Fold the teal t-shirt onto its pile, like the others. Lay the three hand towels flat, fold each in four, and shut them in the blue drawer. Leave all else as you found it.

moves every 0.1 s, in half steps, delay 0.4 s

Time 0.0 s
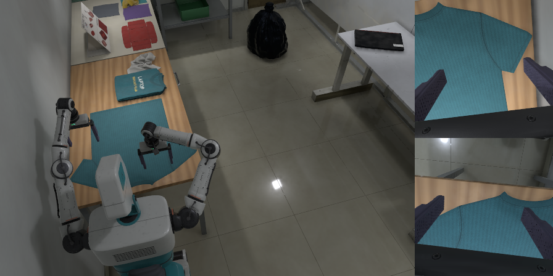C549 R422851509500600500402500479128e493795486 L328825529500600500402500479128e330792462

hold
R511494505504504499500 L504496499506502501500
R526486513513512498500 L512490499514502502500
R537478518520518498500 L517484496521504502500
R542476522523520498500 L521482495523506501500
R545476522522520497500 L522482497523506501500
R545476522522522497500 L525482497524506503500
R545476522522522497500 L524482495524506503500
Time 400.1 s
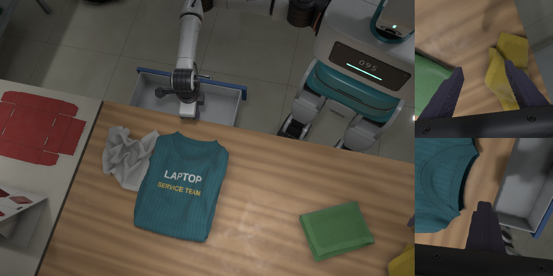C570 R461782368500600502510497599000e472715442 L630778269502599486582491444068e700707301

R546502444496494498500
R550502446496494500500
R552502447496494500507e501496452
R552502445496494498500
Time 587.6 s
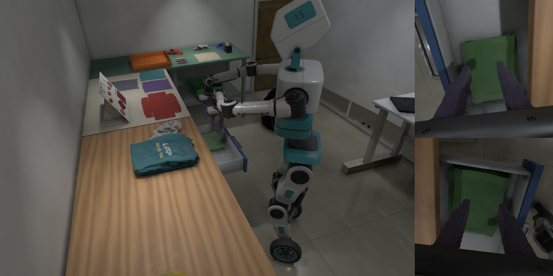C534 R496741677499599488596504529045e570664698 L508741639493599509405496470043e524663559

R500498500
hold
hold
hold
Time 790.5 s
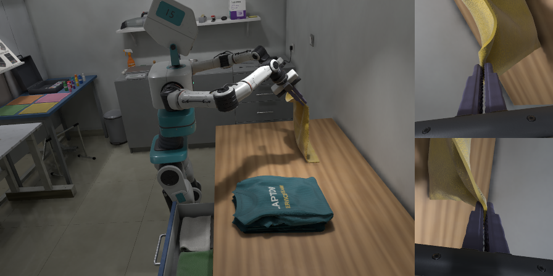C526 R601645614563576517577437495003e507607550 L600645666562575476436566540005e518613741

R436560499499498512500 L436560499500502510500
R436560499499500512500 L436560501500502510500
R434562500501500511500 L434560500500502513500
R433562499501498511500 L433562499500502513500e489524517
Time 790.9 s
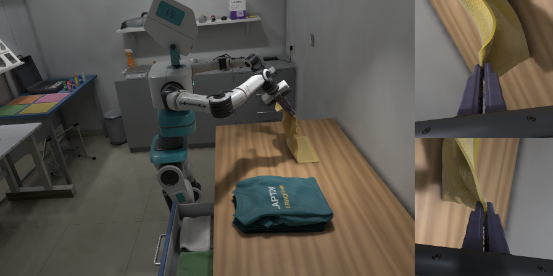C526 R586659613555581519583444496003e501612543 L585659665555580475431560540005e515621749

R433562499501498511500 L431564498499502512500e489524514
R430562499500498513500 L431562498499502512500e487530517
R430562499499498512500 L432562500499502512500e486530515
R433560499500498510500 L433560499500500510500e487528513
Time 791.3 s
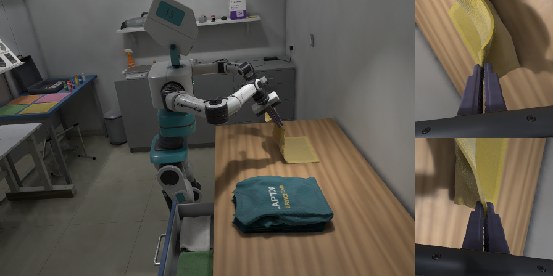C526 R573671613550585519587450496003e497615539 L572671665549583474427556541005e513626752

R434558500501500511500 L433558499500500510500
R434556497501500511500 L434556500500502510500
R433554499500498510500 L434554500500502510500
R434552500500498510500 L434552497500502510500
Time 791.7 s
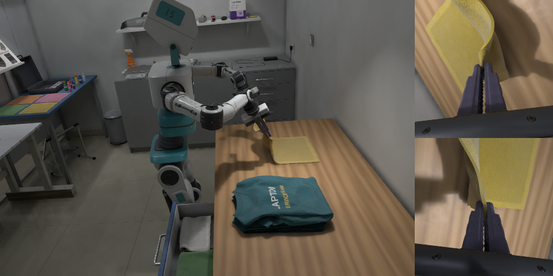C526 R558685613542588519590457498003e492619535 L557684665543586472424551541005e510632756

R436552499500500510500e485510493 L436554499501502511500e489526504
R436550499500500510500e485508493 L437552500500502510500e488524506
R437548500500498510500 L437548500500502510500e486526505
R440544499500498510500 L440542499500502510500e488524503
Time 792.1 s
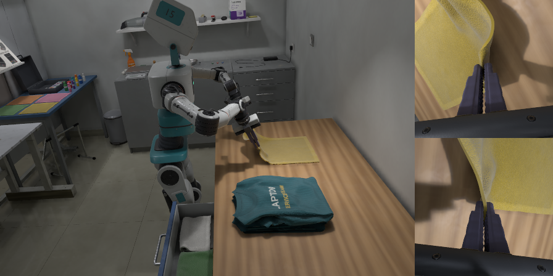C526 R543697612536591520593464498003e487623532 L542696665536589472421546541005e507639758

R444538497500498510500 L443536499500500510500e488522503
R447532500500500510500 L446532499500500510500e489522501
R450528499501500508500 L450528499498502509500e489518501
R453524499501498508500 L453526499500502507500
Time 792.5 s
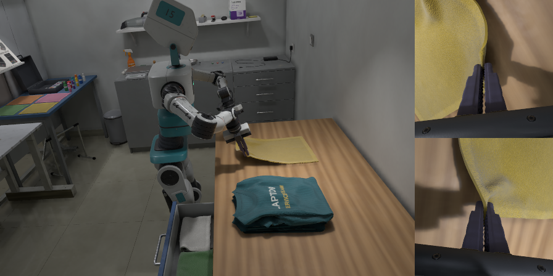C526 R529708612529593520595470499003e484626531 L528707664529591471419540543005e504645759

R456522499500498507500 L456524499501502508500
R457520500500500507500 L458520498501502508500
R463516499500500507500 L463516499500500507500
R477510500 L477508500499500504500
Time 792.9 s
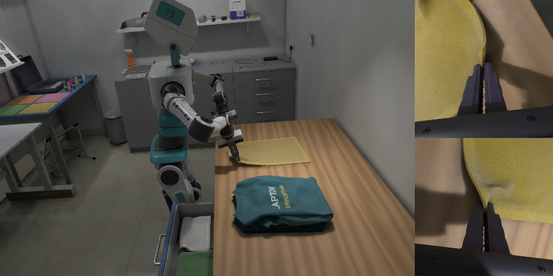C526 R518714612523595521597476499003e481628530 L517714664524592470417535543005e502650759

R493504500500500503500
R500500500
L500500500
R500500500
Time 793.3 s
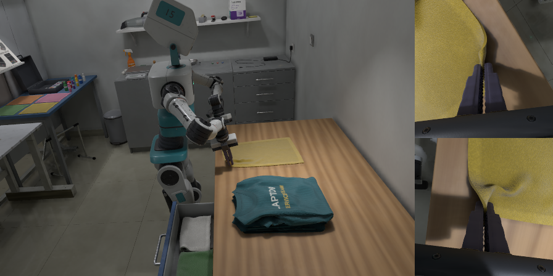C526 R509718612518596521598481500003e478630529 L508718664519594470415531544005e499654759

R495500494 L499500502
R487500487 L498502503
R485500483 L495502504
R485500483 L495500504
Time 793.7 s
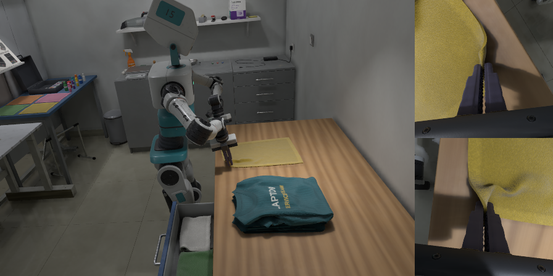C526 R509718612518596521598482499003e478630529 L508718664518594470415531544005e499654759

R487500485 L496500505
R488500486 L498500503
R492500491
hold
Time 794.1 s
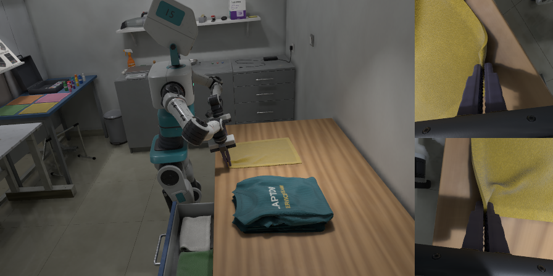C526 R507718609518596521598482499003e475629527 L508718665518594470415531544005e499654760

hold
hold
hold
R498500499499498504512 L498500503500500500510
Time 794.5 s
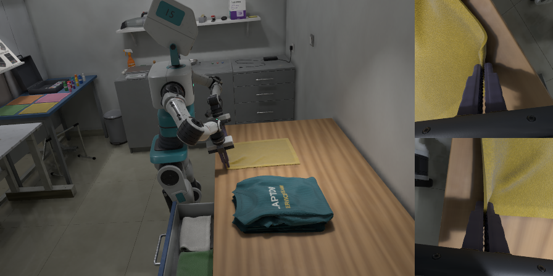C526 R505718607518596521598482499003e470627526 L507718665518594470415531544005e498654760

R495500496498498509527 L494500505500500500525
R495498496500498510500 L494498505
R494496498500498510530 L492496504500500500537
R492494497500500510500 L492494504
R490492497498500509511 L491494506502500501540
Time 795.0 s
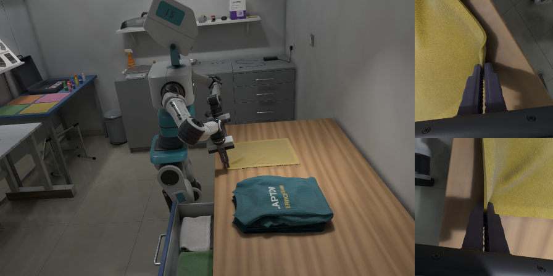C526 R504718606515597520599485500011e471627526 L507718666519593470416531544005e498654761

R491490496497498510500 L492490507502500501540
R494486498497498510500 L494484505500500500531e504488505
R498476499497500508500 L498478506e506482505
R500468500498500506500 L501470506
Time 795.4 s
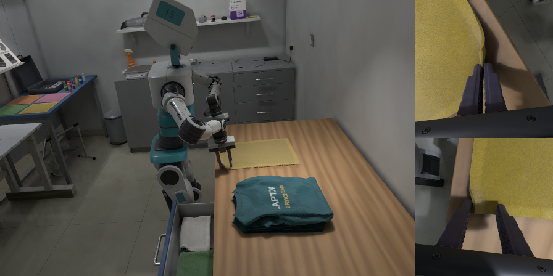C526 R503717606508598520600491501050e472626526 L505717667519594470416531544011e497654762

R504460501498500506500 L505458504
R507452500498500506500 L506452505
R510452500500498507500 L508452506
R513454500 L511454506
